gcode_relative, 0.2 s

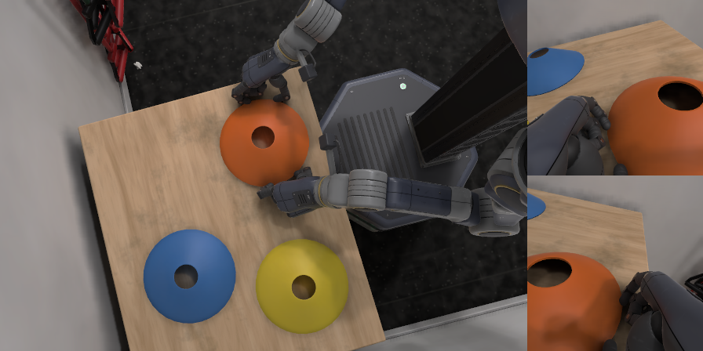R 414 -88 760, 6 42 -91, 98 -17 -1, 30, tips 15 16 107, 16 78 108, 6 43 75, -10 40 66, -22 39 59. L 412 84 761, 6 -42 -91, -99 -17 2, 30, tips 16 -16 107, 16 -78 107, 6 -44 75, -10 -40 66, -22 -39 59. Camera 486 227 1833, -3 -15 -99, -97 24 0

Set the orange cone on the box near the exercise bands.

T1 G91 G1 X-0.6 Y-4.7 Z-1.2 A0.0 B0.0 C0.0 S29.9
T2 G91 G1 X-0.9 Y4.9 Z-1.0 A0.0 B0.0 C0.0 S29.5
